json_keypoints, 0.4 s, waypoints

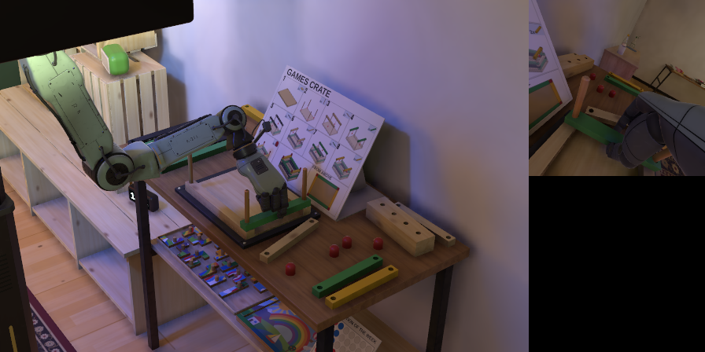R 600 -153 56, 15 -3 -99, -6 -100 2, 9, tips 20 37 148, 21 76 150, 9 54 76, -13 52 67. Base. Camera -540 -1614 1289, 51 68 -52, 80 -60 0
{"arm": {"points": [581.3, -149.2, 174.1, 600.7, -138.2, 55.3, 598.8, -167.2, 55.9], "thumb": [19.7, 37.3, 148.4], "index": [20.7, 76.4, 149.7], "middle": [8.5, 54.4, 75.9], "ring": [-13.3, 52.2, 67.3]}, "base": [0.0, 0.0, 0.000]}

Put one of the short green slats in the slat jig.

{"arm": {"points": [581.2, -149.1, 174.1, 600.6, -136.1, 55.2, 598.5, -169.4, 55.9], "thumb": [19.6, 34.1, 148.5], "index": [21.0, 79.9, 150.1], "middle": [8.5, 54.5, 75.9]}, "base": [-0.2, 0.0, 0.000]}
